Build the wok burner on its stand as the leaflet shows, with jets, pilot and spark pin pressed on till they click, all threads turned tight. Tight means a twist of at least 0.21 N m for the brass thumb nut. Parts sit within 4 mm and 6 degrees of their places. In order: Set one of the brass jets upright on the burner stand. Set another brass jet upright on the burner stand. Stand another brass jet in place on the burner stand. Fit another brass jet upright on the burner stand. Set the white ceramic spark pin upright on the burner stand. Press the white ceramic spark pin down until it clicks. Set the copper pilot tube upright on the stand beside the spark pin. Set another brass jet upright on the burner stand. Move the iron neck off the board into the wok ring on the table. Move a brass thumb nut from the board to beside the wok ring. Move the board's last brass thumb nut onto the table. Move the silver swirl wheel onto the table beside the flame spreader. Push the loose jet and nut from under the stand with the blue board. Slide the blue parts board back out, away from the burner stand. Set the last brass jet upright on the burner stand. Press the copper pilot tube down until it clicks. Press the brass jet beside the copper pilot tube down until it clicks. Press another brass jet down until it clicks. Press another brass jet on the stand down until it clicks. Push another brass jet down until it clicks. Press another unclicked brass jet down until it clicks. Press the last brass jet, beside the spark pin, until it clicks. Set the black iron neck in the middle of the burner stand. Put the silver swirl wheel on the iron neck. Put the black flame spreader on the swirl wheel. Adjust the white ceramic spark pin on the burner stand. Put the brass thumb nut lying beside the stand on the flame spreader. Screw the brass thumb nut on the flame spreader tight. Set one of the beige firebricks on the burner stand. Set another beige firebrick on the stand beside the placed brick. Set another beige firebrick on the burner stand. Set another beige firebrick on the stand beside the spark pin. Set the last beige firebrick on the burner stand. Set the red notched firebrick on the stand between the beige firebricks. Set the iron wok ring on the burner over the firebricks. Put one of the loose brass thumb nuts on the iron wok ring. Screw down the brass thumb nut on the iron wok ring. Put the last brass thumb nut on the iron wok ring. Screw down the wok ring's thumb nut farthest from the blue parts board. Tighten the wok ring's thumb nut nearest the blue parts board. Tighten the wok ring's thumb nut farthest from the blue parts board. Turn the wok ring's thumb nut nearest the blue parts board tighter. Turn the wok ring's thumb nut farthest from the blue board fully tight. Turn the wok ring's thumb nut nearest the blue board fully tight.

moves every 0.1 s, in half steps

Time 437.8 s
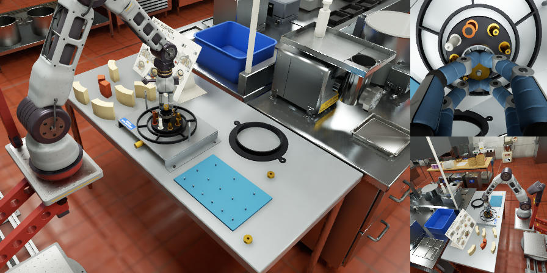C540 R468715552500600500485500599000t520498646i518506646m482504646r482497645e421583510

Rt498514492i500478488m500480488r500519489
Rt498514492i500477487m500480488r500520489
R500498500500526500500t498513493i500479488m500481489r500518490
R500498500500572500500
R500498500500604500500
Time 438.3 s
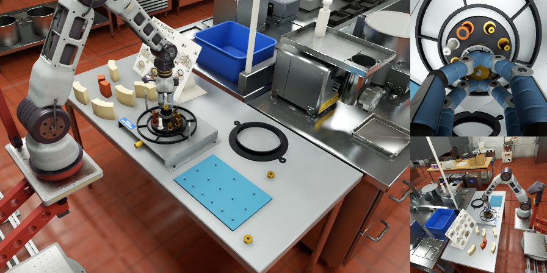C540 R468716553500600500509500600000t521499645i518505646m482503645r482497645e421583511

R500498500500614500500
R500498500498616500500
R500498500498616500500t498514492i500477487m500480488r500520488
R500498500500616500500t498516490i500474485m500477486r500523486
R500498500500616500500t498518488i500472482m500474483r500526483
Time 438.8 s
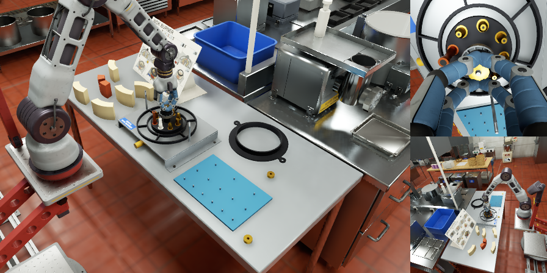C540 R468716552500600500591500541000t521499645i518505646m482503645r482497645e421583511

R500498500500616500500t497517490i500473484m500476486r500524486
R500498500498616498500t497518489i500471482m500475484r500525484
R500498502498616498500t497519489i500470481m500474483r500527483
R500498502500616500500t497519488r500527482
R500498502500590500500
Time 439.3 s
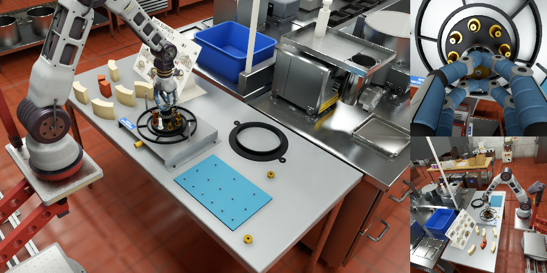C540 R468716552500600500580500440000t521499645i518506646m482502645r482497645e421583511

R500498502500546500500
hold
Rt497521488m500473482r500526483
hold
R502498502500508500500
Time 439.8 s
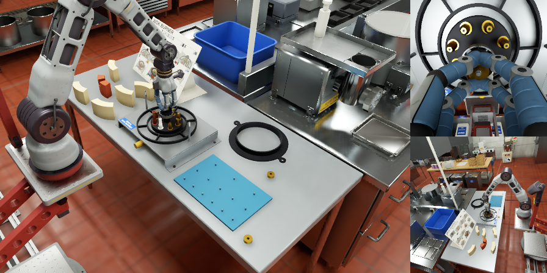C540 R467716552500600500566500425000t521498646i518506646m482503645r482498645e421583510

R502498502500522500500
R500498502500534500500
R500498502500538500500
R502500500500530500500
R502500500m500471481
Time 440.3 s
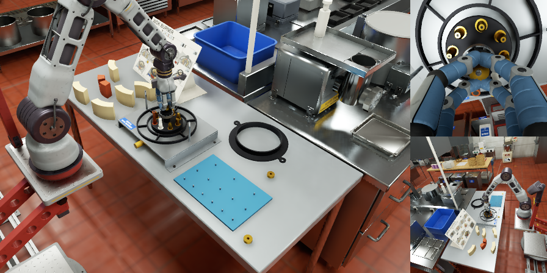C540 R467716552500600500545500411000t521497647i518505646m482505646r482499644e421583510

hold
R500498502500502500500t497523486
hold
hold
R502500500500510502500
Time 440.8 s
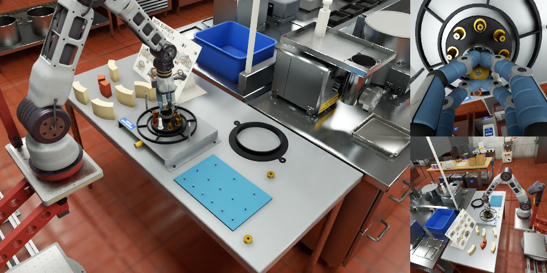C540 R467716552500600500543500410000t521497647i518506646m482505646r482499644e421583510

R502500500500518502500
R502498500500522500500
R502500500500522500500
R502500502500514500500
hold
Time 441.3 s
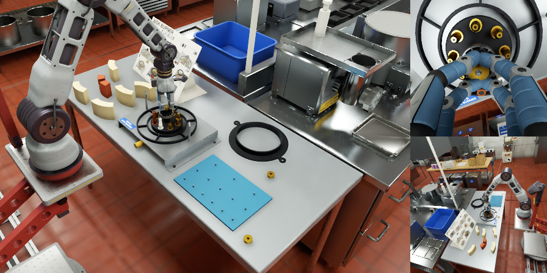C540 R467716552500600501529500404000t521496647i518505646m482506646r482499644e421583510

hold
R502500500500516500500
R502500500498526500500
R502500500498520500500
hold
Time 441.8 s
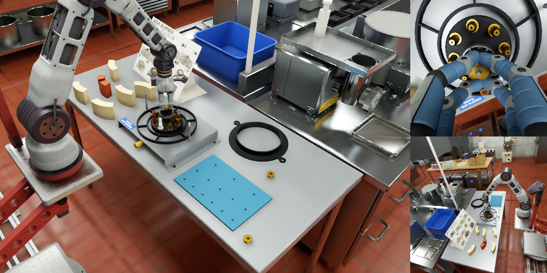C540 R467716552500600500518500402000t521496647i518505646m482507646r482501643e421583511

R502500500
hold
R502500500500506500500r500522485
R502500500500518500500
R502500500500526500500
R502500500500522500500
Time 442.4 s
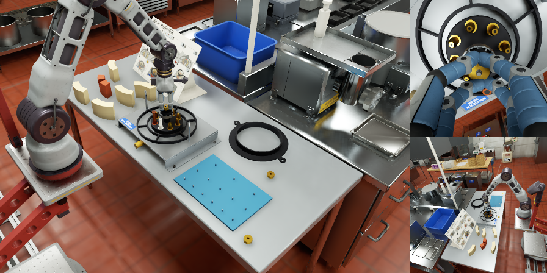C540 R467715553500600500509500400000t520496647i518504646m482510647r482503642e421583511

Rm500465479
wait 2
Rt498521488i500475484m500469482r500516489
Rt498506494i500491493m500485491r500500498
Rt498489498i500511499m500506498r500481503
Rt498483500i500519501m500513500r500474505
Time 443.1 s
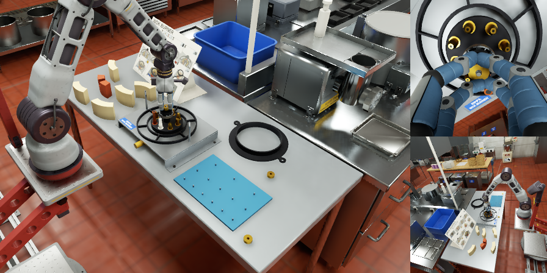C540 R468716552500600500505500400000t520492646i518503645m482510645r482503641e421583511

Ri500522501r500469506
R500496500i500526503r500464508
Rt500497500i500528503r500460509
Ri500530505r500456510
Ri500505501r500473504
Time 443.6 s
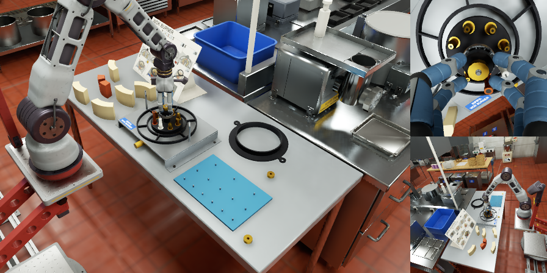C540 R468715553500600500504500400037t518477647i518530646m482522647r482468647e421583510

Ri500494500r500503500
Rr500515499
Ri500494500r500516499
Ri500497500
hold
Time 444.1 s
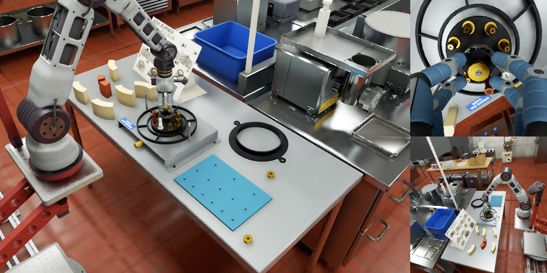C540 R468715553500600500503500400031t518477647i518524647m482523647r482475647e421583511

R500500500500494500500
R500500500500486500500
R500500500500480500500
R500500500500476500500
R500500500500482500500
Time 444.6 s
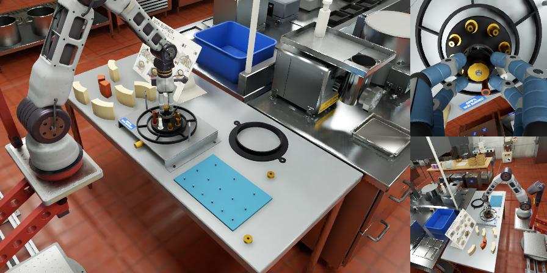C540 R468715553500600500517500401030t518477647i518523646m482523647r482477647e421583511

R500500500500492500500
hold
hold
R500484500t500496500i500503500m500504500r500497500
R496468504500498500500t500493500i500507500m500507500r500493500
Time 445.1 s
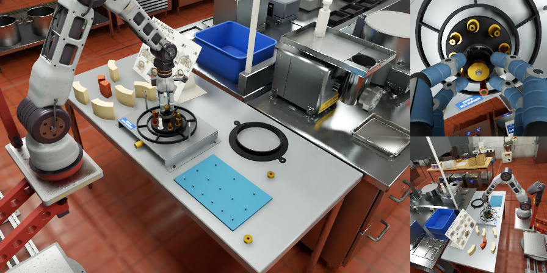C540 R468714552500600500520500402032t518476647i518524647m482523647r482476647e421582510

R480460527500486500500t500492500i500508500m500508500r500492500
R462466557500474500500t500495500
R443478580500466500500
R432494593500460502500i500501500r500499500
R427500599500456502500
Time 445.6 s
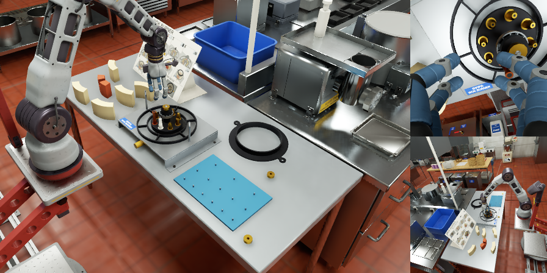C540 R456707568500600500544500410047t518469647i518531647m482531647r482469647e413581514

R429500601500456500500
R431500603502456500500
R435502603502456502500
R435502603502456502500
R435504603500456500500
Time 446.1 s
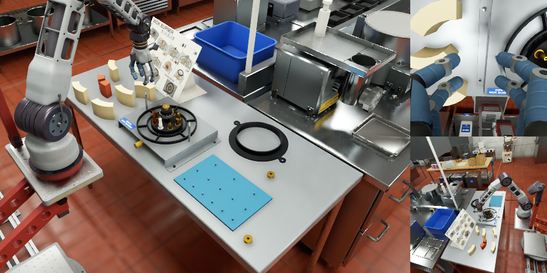C540 R438708595500600500576500435047t518469647i518531647m482531647r482469647e407587529

R433506603500456500500
R431510601502456502500
R427512597502456502500
R424514594502458500500
R422518592502458500500
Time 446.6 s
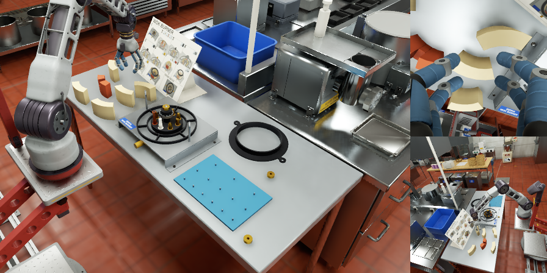C540 R419710622500600500596500471047t518469647i518531647m482531647r482469647e399597545

R420520592500458500500
R424522594500456502500
R426522595502456502500
R431522597502458500500
R431522597502458500500
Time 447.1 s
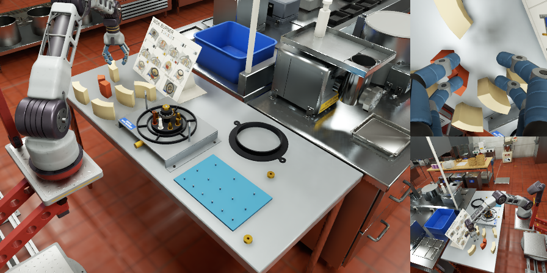C540 R398715647500600500599500511047t518469647i518531647m482531647r482469647e390615562

R436522591500460502500
R443520578500466502500
R463526551502478500500
R484528523502490500500
R496518506
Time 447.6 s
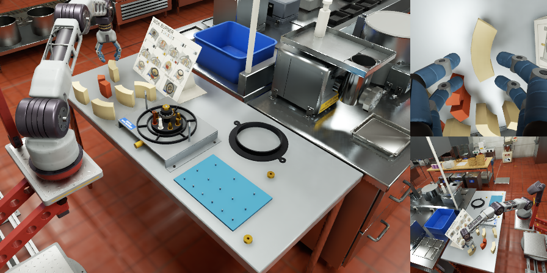C540 R386722664500600499594500535047t518469647i518531647m482531647r482469647e384635573

hold
R500498500502500500500
hold
hold
R502514502
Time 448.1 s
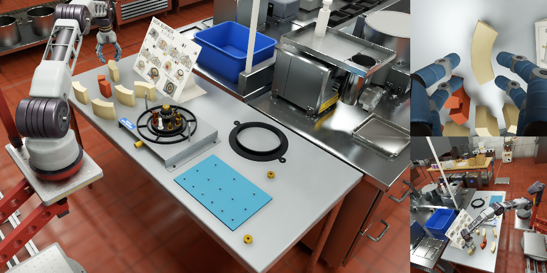C540 R386723664500600500593500536047t518469647i518531647m482531647r482469647e384635573

R504528504
R504542506
R504546504
R502544502
R500532500
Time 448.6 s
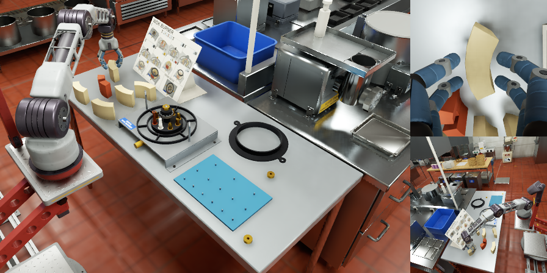C540 R387733665500600500593500536047t518469647i518531647m482531647r482469647e384641576

R500516500
R500506500
hold
hold
Rt500502500i500498500m500498500r500502500
Rt500505500i500495500m500494500r500505500
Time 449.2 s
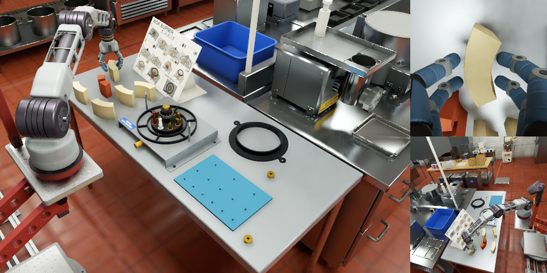C540 R387735665500600500593500536046t518469647i518531647m482531647r482469647e384643576

Rt500509500i500491500m500491500r500509500
Rt500505500i500490500m500495500r500507500
Rt500505500i500495500m500494500r500505500
Rt500501500i500499500m500498500r500501500
Rt500519493i500474490m500473489r500526490
Rt500535482i500454472m500453471r500546472
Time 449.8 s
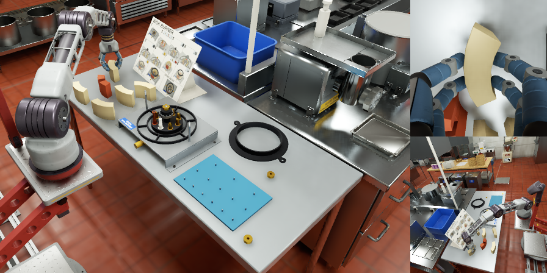C540 R387735665500600500593500536029t518478646i518523647m482523647r482478646e384643576

Rt500540475i500447461m500446460r500553461
Rt500537478i500450465m500449465r500549466
Rt500535480i500451468m500451468r500547469
Ri500452468
Ri500451468
R500494500
R500480500
R504462498
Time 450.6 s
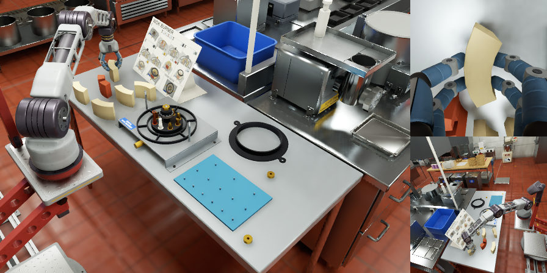C540 R387734665500600500593500536027t519479645i518522646m482522646r482479646e384642576

R517438485500510500500
R532418464500520500500
R550416440500532500500
R563428425498542500500
R572436419498548500500
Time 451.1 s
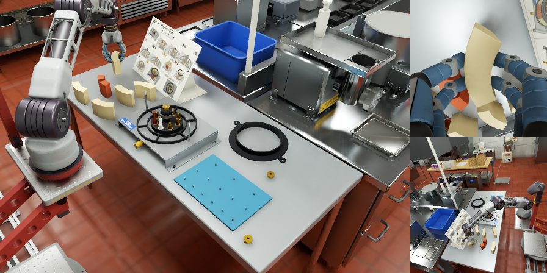C540 R397716654500600500599500514027t519479645i518522646m482522646r482479646e390621566

R572434419500548500500
R574434419498548500500
R579438420498548500500
R581446420498548498500
R582454416498550498500
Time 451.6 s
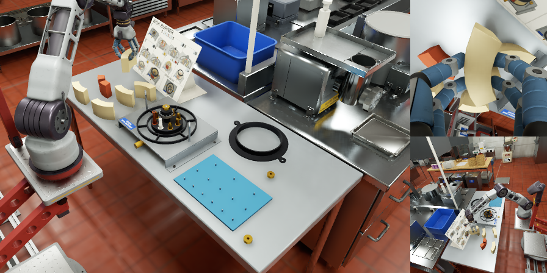C540 R418701632500600500595500469027t519479645i518522646m482522646r482479646e398600548

R582464412498552500500
R580472406498552500500
R575482402498552498500
R575490400498554498500
R577498400498554498500
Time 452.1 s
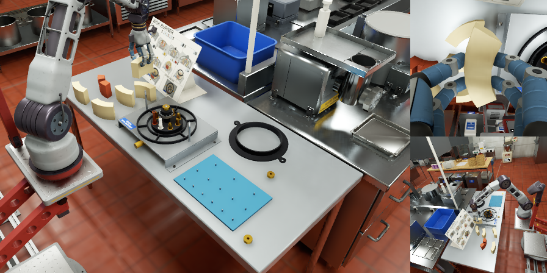C540 R439695607500600499569500428027t519479645i518522646m482522646r482479646e406588531

R577502402498554498500
R579504404498554500500
R578508410500552500500
R561530428500540498500
R541554451498526498500
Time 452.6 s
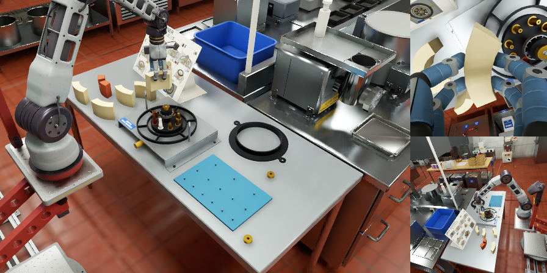C540 R459699583500600500529500404027t519479645i518522646m482522646r482479646e414584520

R520576475498512498500
R507580489
R500564498500500500500
R498544500
R498520500
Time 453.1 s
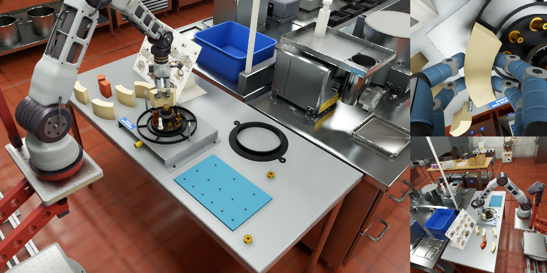C540 R462716579500600499524499403027t519479645i518522646m482522646r482479646e420590526

hold
hold
hold
R502502494
R503508490498502500500
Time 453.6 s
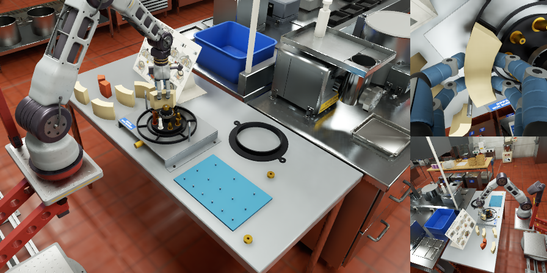C540 R461718579500600499524499403027t519479645i518522646m482522646r482479646e421590526

R503512492
R502514498
R500516500
R500516500
R500510498t499534481i501451467m501451468r501547469
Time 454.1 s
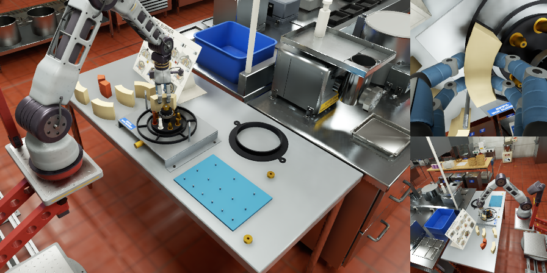C540 R462722578500600498523498403027t519479645i518522646m482522646r482479646e423592528

hold
hold
hold
R500502500t500519492i501471487m501471488r501527488
Rt501500500i500499500m500499500r500501500
Rt500499500i500500501m500500501r500500501
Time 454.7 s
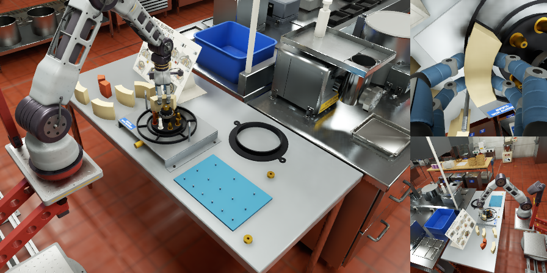C540 R462723578500600498523498403029t519478646i518523646m482523646r482478646e423592528

Ri500501500m500500499r500499500
Rt499500500m500499500
Rt500499500m500500499r500500499
Rt500495500i500503500m500504500r500496500
Rt500492500i500507499m500506499r500491500
Ri500507500m500506500
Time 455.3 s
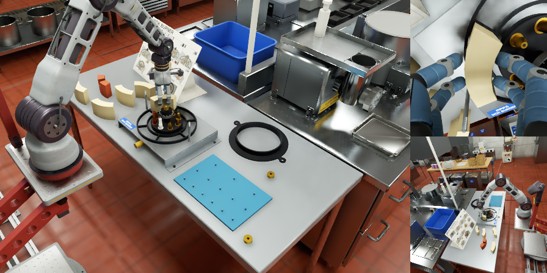C540 R462724578500600498523498403040t519472646i518528646m482528646r482474646e423593528

Ri500504500m500503500r500495500
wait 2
Rt500500501
hold
R500490500
R500476500
R497462508500488502500
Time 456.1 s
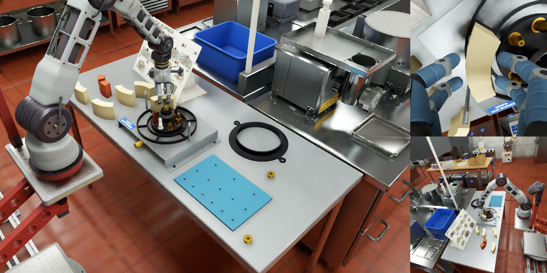C540 R462720578500600498524498403047t518469647i518532646m482531646r482469646e422591527

R489454519500468502500
R480460531502448502500
R475474540502432500500
R471490544500422500500
R471492546500420502500
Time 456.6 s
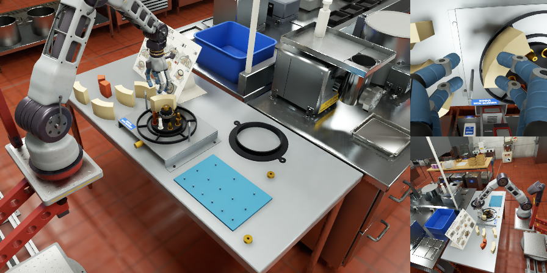C540 R456713587500600498572499431047t518469647i518532646m482531646r482469646e417590528

R473496548502420502500
R473496548502420502500
R471498546502420502500
R471502546502420502500
R471506546502420500500
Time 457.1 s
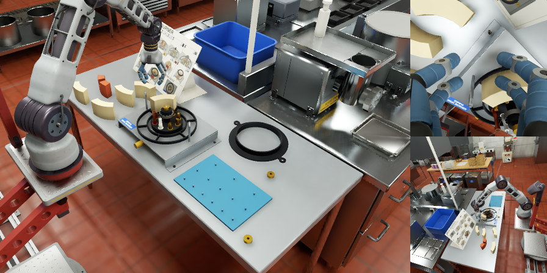C540 R449712599499600499600500491047t518469647i518532646m482531646r482469646e414592534

R471508546502420500500
R469510546502420502500
R469514546502420502500
R469516546502420500500
R471518544500420500500
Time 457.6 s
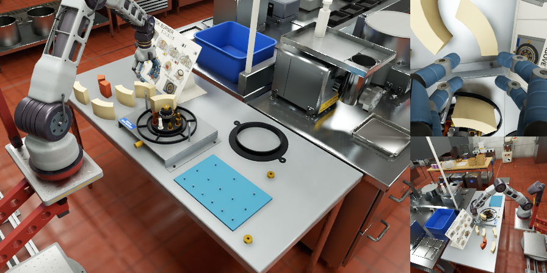C540 R441715611500600500579500561047t518469647i518532646m482531646r482469646e411597542

R471518544500422500500
R473520542502426500500
R478524534502442500500
R489528519502468500500
R496524506500488500500
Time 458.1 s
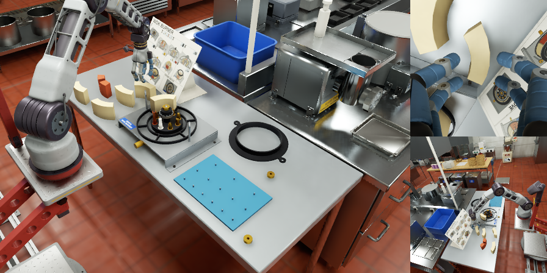C540 R435722620500600500534500594047t518469647i518532646m482531646r482469646e409604549

R500512500
hold
hold
R502514500502502502500
R504528500502504502500
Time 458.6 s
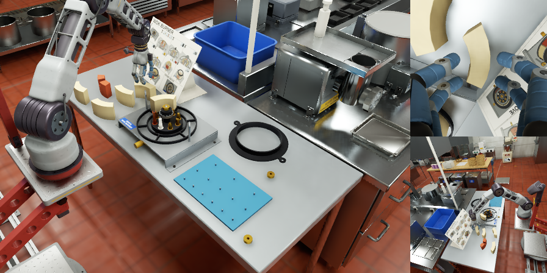C540 R435725620500600501534500594047t518469647i518532646m482531646r482469646e409605550

R504542500500504500500
R502548502500504500500
R502544502
R502532500
R500516500
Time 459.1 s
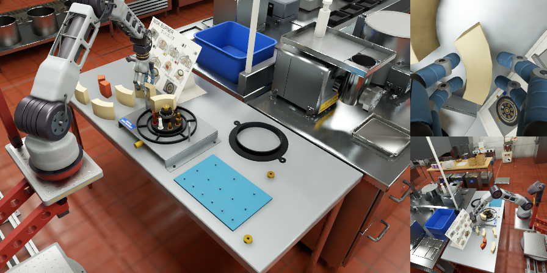C540 R436735621500600501536500593047t518469647i518532646m482531646r482469646e411610554

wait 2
R500500500
Rt500502499i500499500m500499500r500501500
Rt500506499i500495500m500495500r500505500
Rt500509500i500492500m500492500r500508500
Rt500510500i500489500m500490500r500510500
Rt500511497i500483495m500483495r500516496
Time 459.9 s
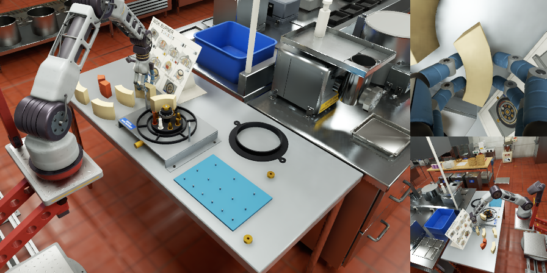C540 R436735621500600501536500593033t518476647i518525646m482525646r482475646e411611554

Rt500526488i500463481m500463481r500537482
Rt500540475i500447461m500447461r500553461
Rt500540474i500446459m500447459r500554459
Ri500447460m500448460r500553460
Rr500552461
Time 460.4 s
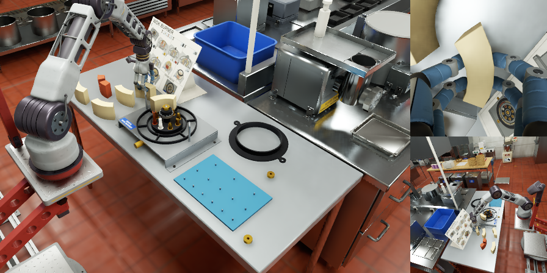C540 R436736621499600501536500593027t518479645i518523645m482522645r482479645e411611554

Ri500446458m500447459r500552460
Rt500539475m500446458r500553459
Ri500445457
R500496500
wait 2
R500480500
R504460498
R515432485500504500500
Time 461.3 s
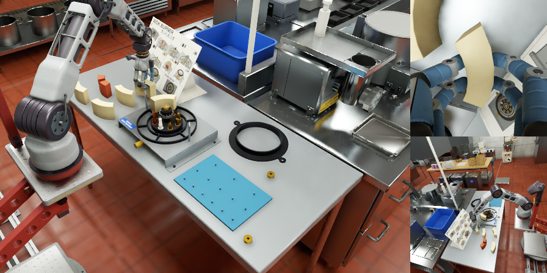C540 R436730620500600501536500593027t518479645i518522645m482522645r482479645e411609553

R532412472500508500500
R551406452500512500500
R566416439500516500500
R573422433500518500500
R575424431500518500500
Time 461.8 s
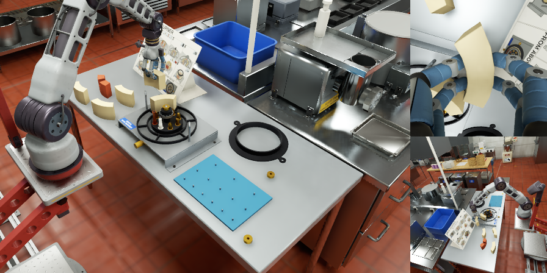C540 R452708606500600501549499587027t518479645i518522645m482522645r482479645e414595538

R579432428500518500500
R583444424498520500500
R586460418498522500500
R586472416500522500500
R588486414500522500500
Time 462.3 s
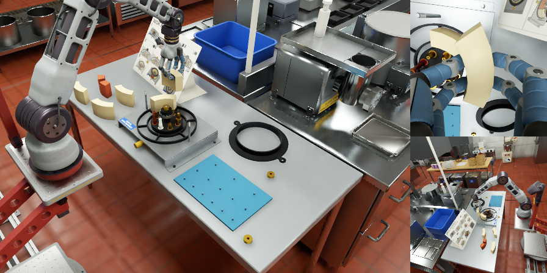C540 R474697584499600501564499577027t518479645i518522645m482522645r482479645e421588523

R586498416500520500500
R569524431500516500500
R545552453500512500500
R520574477
R505578492498502498500
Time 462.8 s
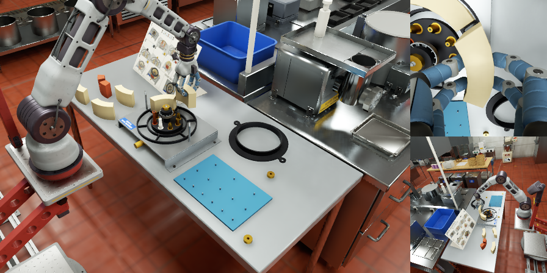C540 R488707571499600502572500569027t518479645i518522645m482522645r482479645e431591519

R498564500
R498544500
R498520498
hold
hold
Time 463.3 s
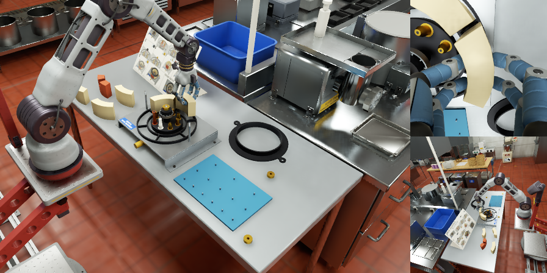C540 R487718571500600501573499569027t518479645i518522645m482522645r482479645e434595522

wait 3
R500498500
hold
hold
R500498500
hold
hold
R496502494
R491508491
R493512492
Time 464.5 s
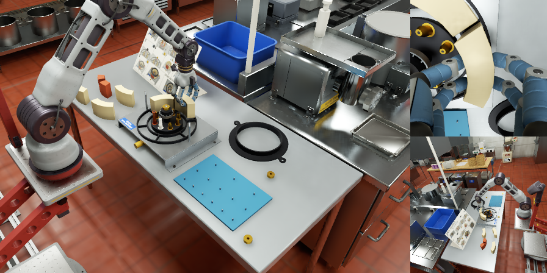C540 R486720570500600501573499569027t518479645i518522645m482522645r482479645e434595522

R498514498
R500516500
R500516500
R500508500
R500500500
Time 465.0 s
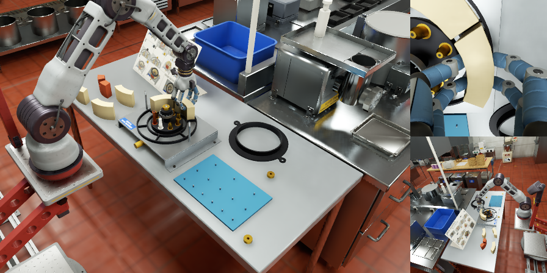C540 R486724570500600501573499569028t518479645i518523645m482522645r482479645e436597523

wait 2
R500500500t501531484i499454472m499455472r499544473
Rt500511496i500482494m500482494r500517494
Rt500499500i500500501m500500501r500501500
Rr500501500
Ri500501500m500501500r500501500
Rt500501499r500501499
Rt500498499i500502499m500502499r500499499
Rt500494500i500505500m500506500r500494500
Rt500492501i500507500m500507500r500492501
Rt500495502i500505501m500505501
